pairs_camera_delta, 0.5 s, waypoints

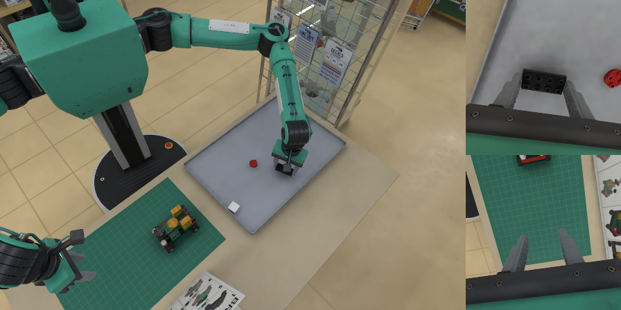R -360 272 713, 18 39 90, 68 62 -40, 46. L 191 47 1079, -1 55 83, -90 -38 23, 63. Base. Camera 963, 1 -55 -84

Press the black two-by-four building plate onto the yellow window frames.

R: position x=-1 y=+0 z=+0 | L: position x=-92 y=+0 z=-96 rotation rx=-0.2 ry=+3.5 rz=+5.3 grip=-10 | base forward=+0 left=+0 turn_left=+0.0
